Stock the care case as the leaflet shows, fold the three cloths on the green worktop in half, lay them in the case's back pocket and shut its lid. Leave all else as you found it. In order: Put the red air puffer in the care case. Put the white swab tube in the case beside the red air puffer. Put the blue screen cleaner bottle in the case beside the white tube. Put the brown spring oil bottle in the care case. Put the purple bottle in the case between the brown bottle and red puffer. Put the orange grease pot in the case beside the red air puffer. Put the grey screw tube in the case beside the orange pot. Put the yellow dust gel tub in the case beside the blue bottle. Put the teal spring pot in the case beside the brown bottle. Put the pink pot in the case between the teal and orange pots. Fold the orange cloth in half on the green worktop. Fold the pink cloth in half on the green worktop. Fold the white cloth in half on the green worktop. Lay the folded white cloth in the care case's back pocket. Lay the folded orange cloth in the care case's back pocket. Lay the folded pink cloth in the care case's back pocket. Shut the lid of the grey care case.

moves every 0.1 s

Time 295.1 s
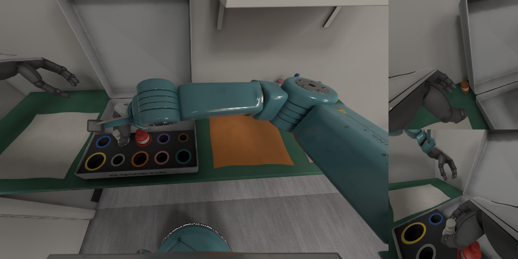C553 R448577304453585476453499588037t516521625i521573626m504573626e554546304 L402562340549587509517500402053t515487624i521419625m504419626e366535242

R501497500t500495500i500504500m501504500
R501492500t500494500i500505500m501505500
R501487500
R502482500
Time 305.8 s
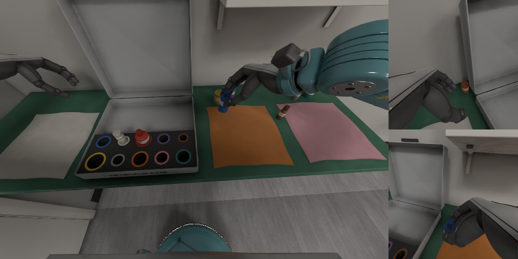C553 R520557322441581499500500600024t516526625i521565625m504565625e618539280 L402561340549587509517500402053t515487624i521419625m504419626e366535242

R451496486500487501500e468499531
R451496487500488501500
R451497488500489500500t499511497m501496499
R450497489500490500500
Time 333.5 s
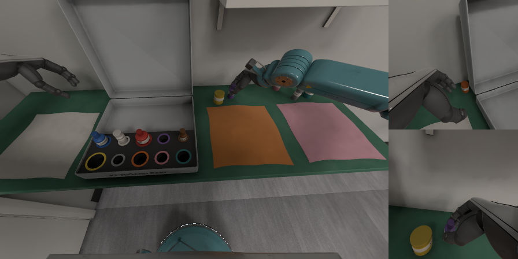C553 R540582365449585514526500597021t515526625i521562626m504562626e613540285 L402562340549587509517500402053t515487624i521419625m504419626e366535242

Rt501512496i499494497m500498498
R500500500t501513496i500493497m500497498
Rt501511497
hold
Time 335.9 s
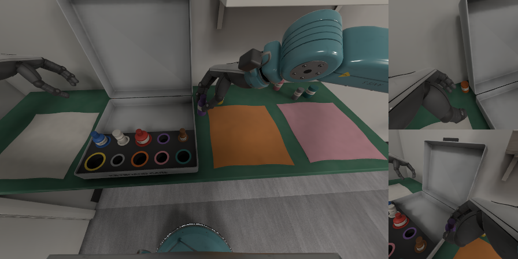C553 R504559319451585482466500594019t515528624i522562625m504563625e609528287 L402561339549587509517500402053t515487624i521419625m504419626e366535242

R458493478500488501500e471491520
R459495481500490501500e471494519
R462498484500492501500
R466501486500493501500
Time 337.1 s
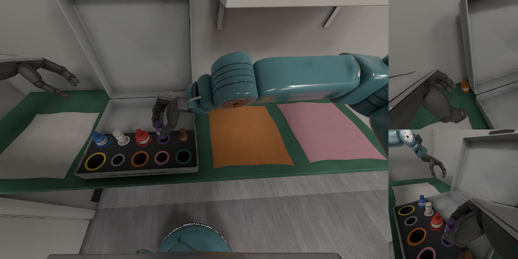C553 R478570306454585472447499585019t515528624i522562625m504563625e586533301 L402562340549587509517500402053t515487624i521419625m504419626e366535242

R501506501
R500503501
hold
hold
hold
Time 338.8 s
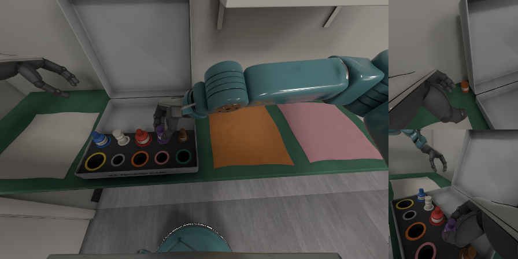C553 R477575306459586471447503585019t515528624i522562625m504563625e584533301 L402562340549587509517500402053t515487624i521419625m504419626e366535242

R500506500
R500506500
R500504500
R500502500
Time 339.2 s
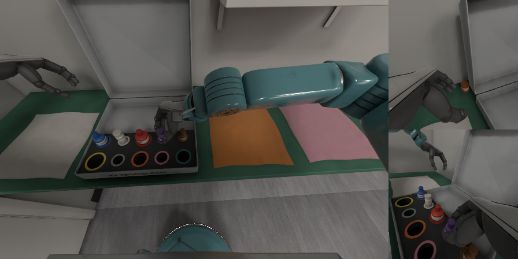C553 R477577306459586471447503585019t515528624i522562625m504563625e584535301 L402562340549587509517500402053t515487624i521419625m504419626e366535242

R500501500
R500502500
hold
hold
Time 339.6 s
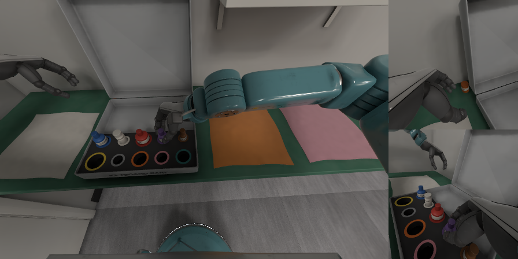C553 R477578306459586471447503585020t515528624i522562625m504563625e584535301 L402562340549587509517500402053t515487624i521419625m504419626e366535242

hold
Rt500505499i499496499m500498500
Rt500501500i500499500m500499500
Rt500499500i500501500m500501500
Rt500499500i500502500m500502500
Rt500498500i500502500m500503500
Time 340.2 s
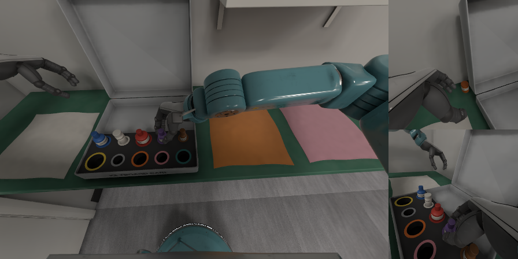C553 R477578306459586471447503585023t515526624i522564626m504565625e584535301 L402562340549587509517500402053t515487624i521419625m504419626e366535242

Rt500498500i500503500m500503500
Rt500492500i500510500m500509500
Ri500510500m500509500
Rt500495500
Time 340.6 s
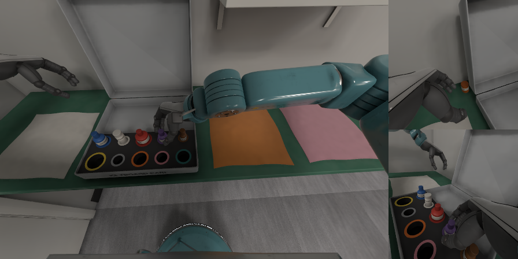C553 R477578306459586471447503585039t515519624i522574626m504573625e584535301 L402562340549587509517500402053t515487624i521419625m504419626e366535242

Rm501504500
Rm501503500
hold
Rm500500499
Rm500499500
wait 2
R500497500 Lt500499500i500501500
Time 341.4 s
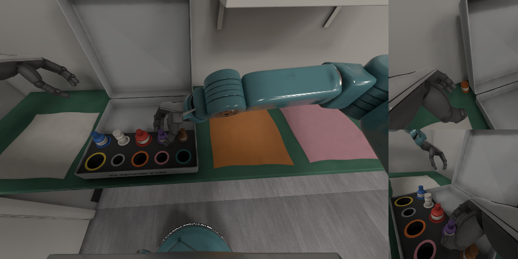C553 R477578306459586471447504585042t515518624i522575626m504576625e584535301 L402562340549587509517500402053t515487624i521419625m504419626e366535242

R501493500 L500500501t500492500i500504500m500503499
R502487500 L500501502t500497500i500502500
R502483500 L500501502t500495500i500503500
R505478501 L500501502501499499500t501489498i500508499m500505499
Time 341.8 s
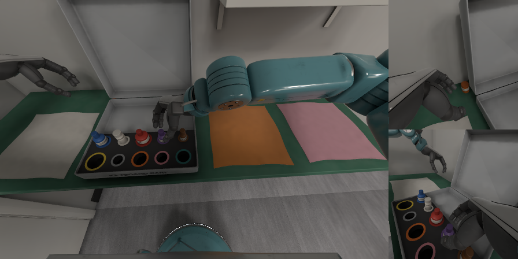C553 R478572306459586471447503585042t515518624i522575626m504576625e584532301 L402562340549587509518500402045t515482624i521422625m504422625e366535242

R510475502500501500500 L501501503t500499500i500501500m500500501
R521478505500504500500 L501502503t499504501m500500501
R531484509500506500500 L501502504501499500500t499507501i500497501
R540490512501507501500 L500502505501499499500
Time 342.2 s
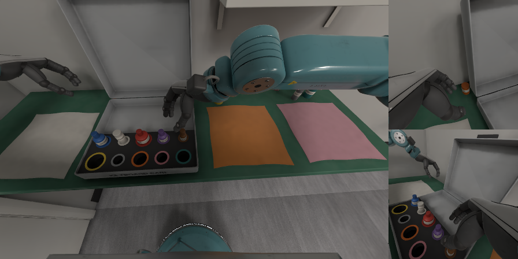C553 R489563309457586474453503588042t515518624i522575626m504576625e593527298 L402563342550586511519501402045t515483624i521423625m504423625e366535243

R546497513501508500500e542499477 L501503506501499499500
R549500514501508500500e541500473 L501503506502499499500
R550500515500508500500e540503470 L501503506502498499500
R550500515500509500500e537504468 L500504507502498499500
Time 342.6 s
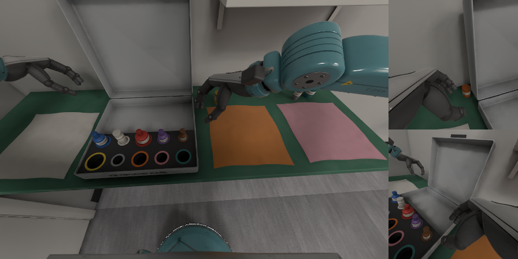C553 R510563316453586481464501593042t515518624i522575626m504576625e610528286 L403564345551585514521503402046t515483624i521423626m504423625e367535244

R550501515501509500500e532504467 L501504508502499499500
R550501514501509500500 L501504509502499499500
R550501514500509500500 L501504509502498499500
R549501515500509499500 L501505509502498498500
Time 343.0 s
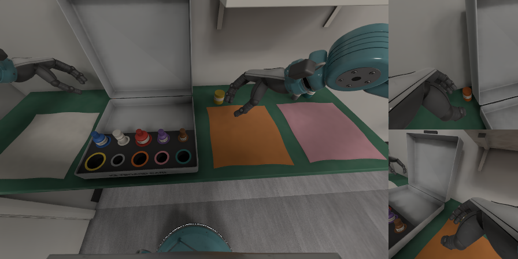C553 R531563322451586488478500598042t515518624i522575626m504576625e624530271 L403566349552583518523506403046t515483624i521423626m504423625e367536246

R549501515500509499500 L502505510502498498500
R550502515500509499500 L502505510502498499500
R550502515500509499500 L502505509502498499500
R549503514500509499500 L501504508
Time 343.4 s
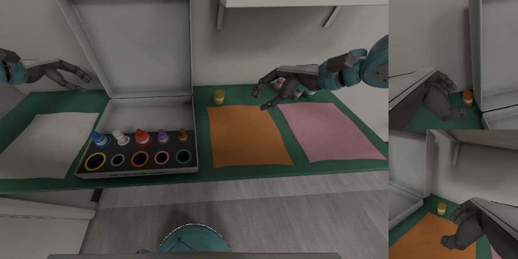C553 R553564329450587495491500600042t515518624i522575626m504576625e631532258 L404568353554582521526508404046t515483624i521423626m504423625e368537248

R549503514501509499500 L502504508501499499500
R550503515501509499500 L502504508e502499506
R550504515500509499500 L502504507501499500500e501497504
R549504514500509499500 L502504506e501500503
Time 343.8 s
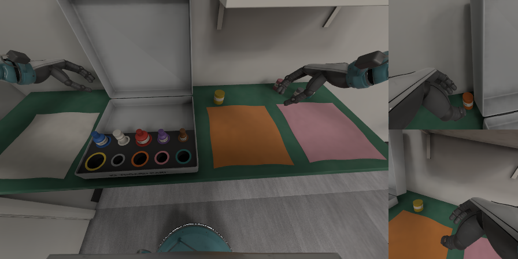C553 R574565336451587502504500600042t515518624i522575626m504576625e634533249 L405569356554581523527509404046t515483624i521423626m504423625e369537251

R549504514500509499500 L503504506
R549503515500510499500 L502504505500500499500
R548503514500510499500 L502503505501499499500
R546504513500509499500 L502503505
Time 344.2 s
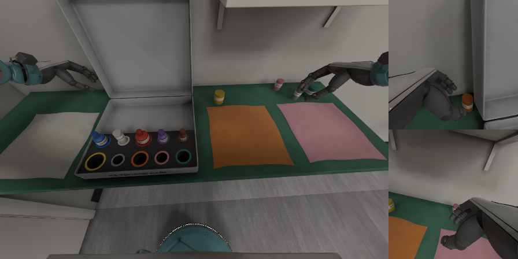C553 R596567342453588509518500598042t515518624i522575626m504576625e635534245 L406571359554580524528510404046t515483624i521423626m504423625e369538253

R543503513500508499500 L502503504
R538503513500507499500 L502503504
R533503513500506499500 L502503504
R524505517500505499500 L501502503
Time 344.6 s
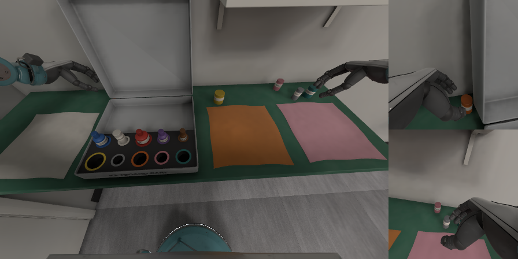C553 R611568348455588513528500596042t515518624i522575626m504576625e635535246 L407572360554580524528510404046t515483624i521423626m504423625e370539254

R515506521500504500500e496497517 L501502503
R504507522 L501502503
R498505520 L501502502
R496506516 L501501501
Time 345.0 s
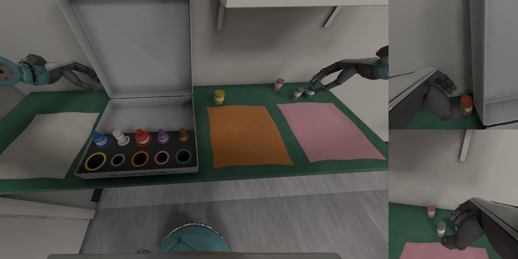C553 R613571357455588514530500595042t515518624i522575626m504576625e633534254 L407573361554580524528510404046t515483624i521423626m504423625e370539256

R496504513501501499500 L501501501
R497503510
R498502507 L500500501
R499501503500500500500
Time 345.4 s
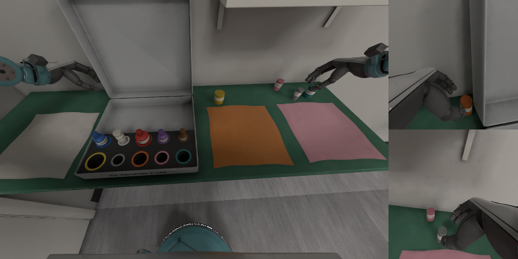C553 R612572361455588515531500595042t515518624i522575626m504576625e631534258 L407573362554580524528510404046t515483624i521423626m504423625e370539256

hold
L500500500
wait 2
L501502500
L503504501
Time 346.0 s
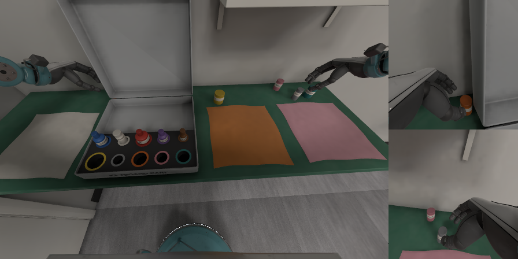C553 R612572361455588515531500595042t515518624i522575626m504576625e631534258 L407574362554580524528510404046t515483624i521423626m504423625e371539256

L504504502
L504504502
L503504502
L503504501
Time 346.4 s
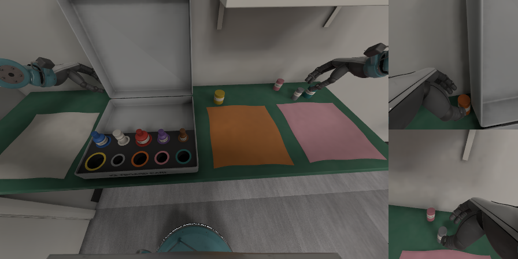C553 R612572361455588515531500595042t515518624i522575626m504576625e631534258 L409575363554580524528510404046t515483624i521423626m504423625e371540257

L503504501
L504505502
L504505502
L503505502
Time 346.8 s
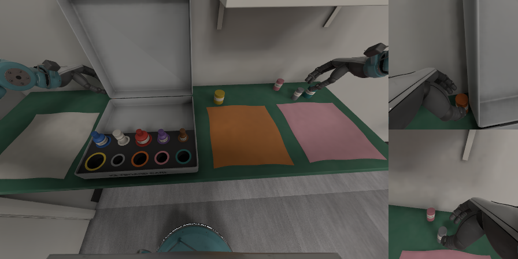C553 R612572361455588515531500595042t515518624i522575626m504576625e631534258 L411577363554580524528510404046t515483624i521423626m504423625e371541258

L503504501
L503505501
L503505501
L503505502
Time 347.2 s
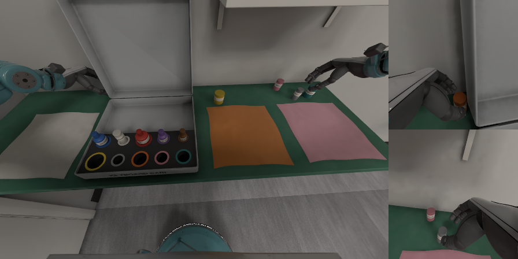C553 R612572361455588515531500595042t515518624i522575626m504576625e631534258 L412579364554580524528510404046t515483624i521423626m504423625e372541259

L503504502
L503504501
L503504501
L503504501
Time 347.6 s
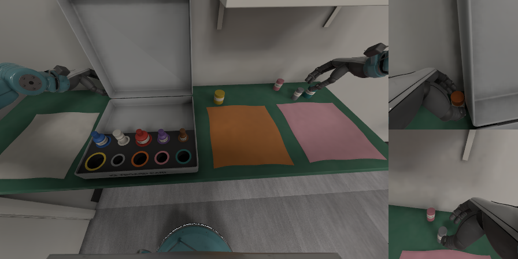C553 R612572361455588515531500595042t515518624i522575626m504576625e631534258 L413581365554580524528510404046t515483624i521423626m504423625e372542260

L502504501
L501502501
hold
L500500500
hold
Lt500497500i500503500m500503500
Lt500494500i500506500m500505500
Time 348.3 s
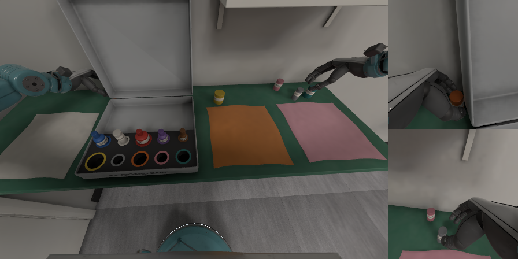C553 R612572361455588515531500595042t515518624i522575626m504576625e631534258 L414582365554580524528510404045t515483624i521423626m504423625e373542260

Li500506500m500505500
Lt500495500i500506500m500505500
Lt500496500i500506500m500505500
Lt500496500i500506500m500505500
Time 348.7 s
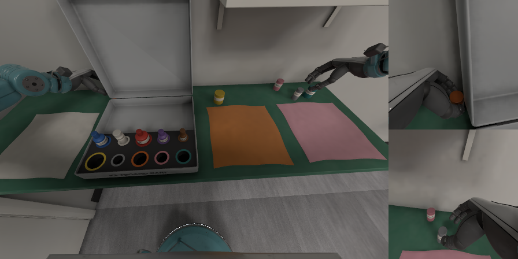C553 R612572361455588515531500595042t515518624i522575626m504576625e631534258 L414582365554580524528510404032t515477624i521431626m504430625e373542260

Lt500501500i500501500m500505500
Lm500506500
Lt500496499i500505499m500501499
Lt501490498i500508498
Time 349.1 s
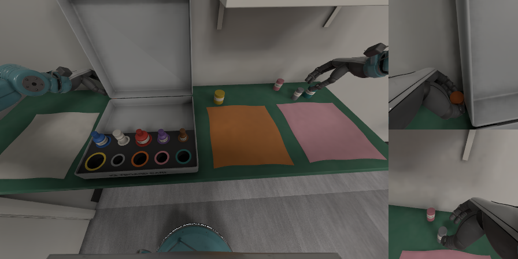C553 R612572361455588515531500595042t515518624i522575626m504576625e631534258 L414582365554580524528510404030t515478624i521432626m504434626e373542260

Lm500500499
Li500506499
Lm500502500
hold
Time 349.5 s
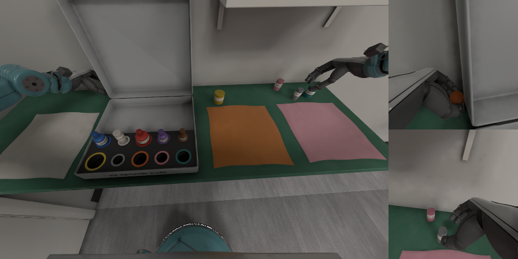C553 R612572361455588515531500595042t515518624i522575626m504576625e631534258 L414582365554580524528510404029t515476624i522433626m504433625e373542260

Li499507498m500502499
Lt500491499
L499498500
L496495499t501490498
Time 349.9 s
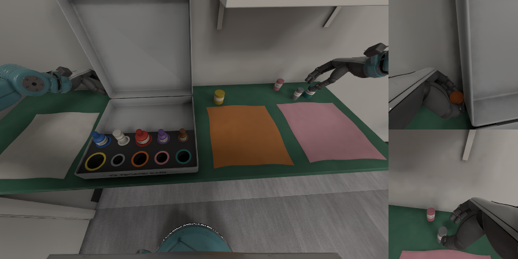C553 R612572361455588515531500595042t515518624i522575626m504576625e631534258 L414582365554580524528510404029t515477624i521433626m504433625e373542260

L493490498
L491486496500501500500
L491485490500504500500t501490498i500507498
L492484482501507500500
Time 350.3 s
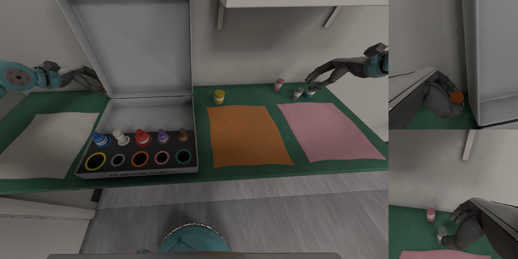C553 R612572361455588515531500595042t515518624i522575626m504576625e631534258 L410577362555580523526510404028t515476624i521433626m504433625e371541258

L493485475501510500500
L495486470500512500500t502489498i499508498m500503499
L497485468500513499500
L500485467500514499500
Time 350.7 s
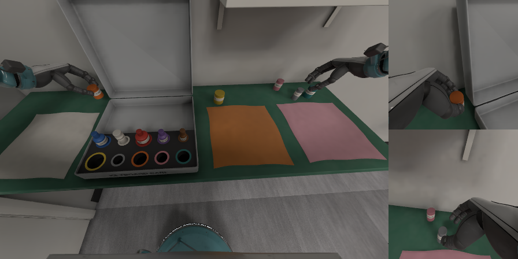C553 R612572361455588515531500595042t515518624i522575626m504576625e631534258 L408570350558580514510511401028t515476624i521433625m504433625e368538248

L502487468499515500500
L505489470499516500500
L507490472500516500500
L508491473500516500500
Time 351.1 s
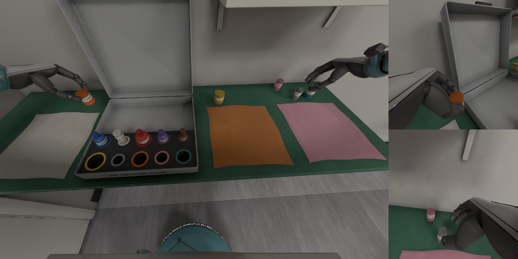C553 R612572361455588515531500595042t515518624i522575626m504576625e631534258 L410565336560580501487511401028t515476624i521433625m504433625e366536241

L509491474499516500500
L509491475499516499500
L509491475499516499500
L509491475499516500500
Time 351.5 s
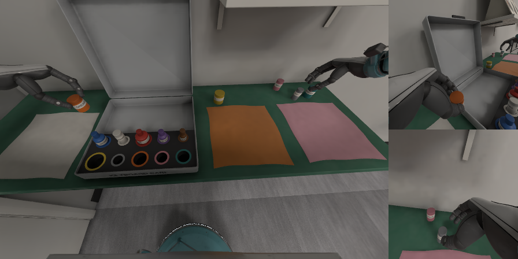C553 R612572361455588515531500595042t515518624i522575626m504576625e631534258 L414561325559580487465510407028t515476624i521433625m504433625e366535239

L510491475500516500500
L511492475500516500500
L514493475499516500500
L517494475499516500500
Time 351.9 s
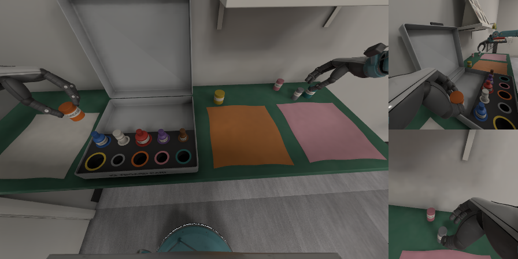C553 R612572361455588515531500595042t515518624i522575626m504576625e631534258 L419558313553580473444510418028t515476624i521433625m504433625e366535238

L524496475500515500500
L530499476500515500500
L537502477499515500500
L542504479499515500500
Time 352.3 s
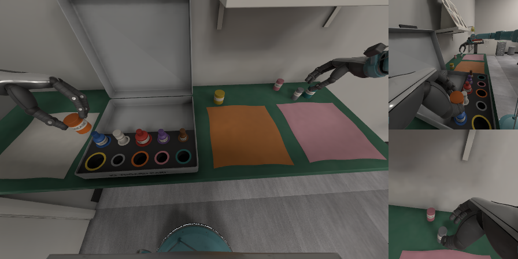C553 R612572361455588515531500595042t515518624i522575626m504576625e631534258 L431557302546580462426510433028t515476624i521433625m504433625e366535240

L543504480500514499500e503501517
L541504481500513499500
L537505483500511500500
L533508486500509500500
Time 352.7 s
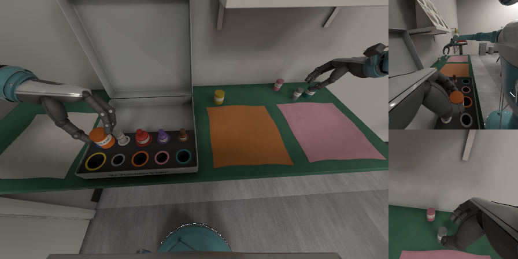C553 R612572361455588515531500595042t515518624i522575626m504576625e631534258 L448559294537580453415510449028t515476624i521433625m504433625e368537249

L528511490500507499500
L524515492500505499500
L519517495500503500500
L514516498
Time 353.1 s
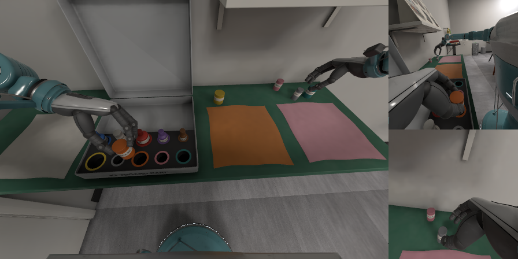C553 R612573361455588515531500595042t515518624i522575626m504576625e631534258 L459565290533580450411510456028t515476624i521433625m504433625e370540255

L510514499
L507512499
L505509500
L503506500
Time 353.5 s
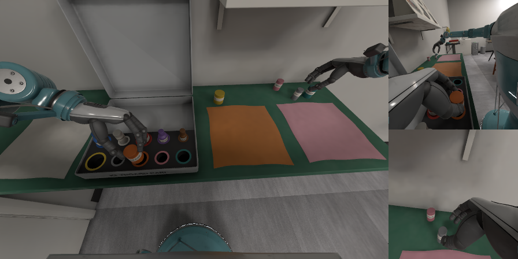C553 R612572361455588515531500595042t515518624i522575626m504576625e631534258 L462571290533580450411510456028t515476624i521433625m504433625e371542257

Lt500489498m500502500
hold
L500500500
hold
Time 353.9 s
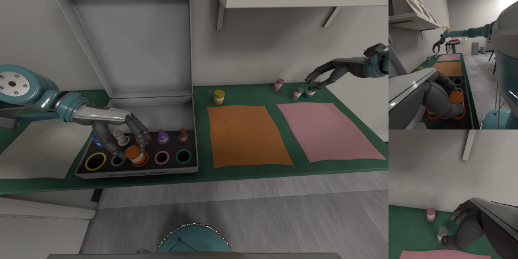C553 R612572361455588515531500595042t515518624i522575626m504576625e631534258 L463571290533580450411510456028t514476624i521433625m504433625e371542257

hold
L501501502500500504500
L502502503500500507500e504495510
L502502503500500506500
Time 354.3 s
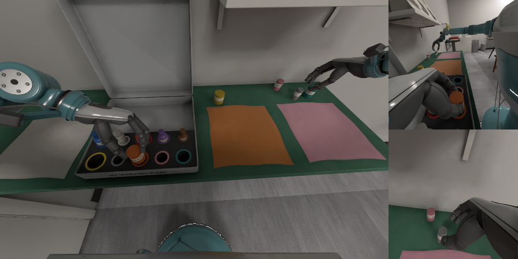C553 R612573361455588515531500595042t515518624i522575626m504576625e631534258 L463572290529582450410505456028t514476624i521433625m504433625e372541259

L501502501
L500503500t502489497
L500503500
L500503500
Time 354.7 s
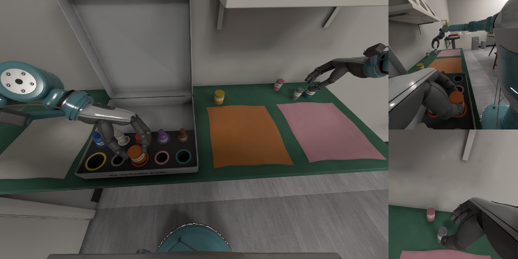C553 R612572361455588515531500595042t515518624i522575626m504576625e631534258 L463573291527582450410503456028t514476624i521433626m504433625e372541260

L500503500
L499504500
L499504500
L500505500
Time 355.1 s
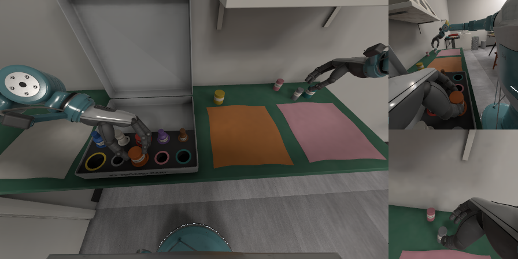C553 R612572361455588515531500595042t515518624i522575626m504576625e631534258 L463575291527582450410503456028t514476624i521433626m504433625e372541260

L500506500
L500506500
L500505500
L500504500
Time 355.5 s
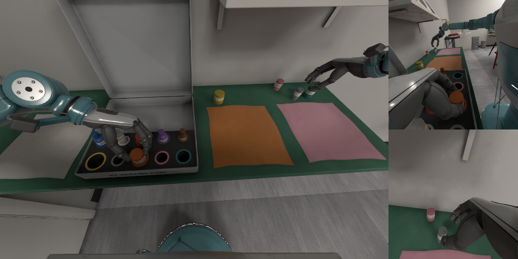C553 R612572361455588515531500595042t515518624i522575626m504576625e631534258 L463577290527582450410503456028t514476624i521433626m504433625e372542260

hold
L500502500
hold
hold
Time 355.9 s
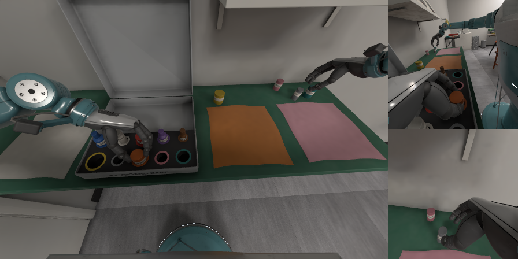C553 R612572361455588515531500595042t515518624i522575626m504576625e631534258 L463578290527582450410503456028t514476624i521433626m504433625e372543260

hold
Lt501494499i500505499m500502499
Lt500499500i500501500m500501500
Lt500501500i500499500m500499500
Lt500501500i500498500m500498500
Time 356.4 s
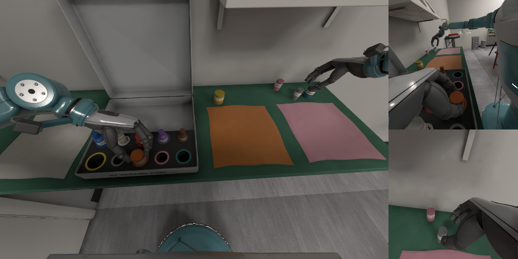C553 R612572361455588515531500595042t515518624i522575626m504576625e631534258 L463578290527582450410503456030t514477624i521432626m504433626e372543260

Lt500502500i500498500m500497500
Lt500502500i500497500m500497500
Lt500506500i500493500m500493500
Lt501504500
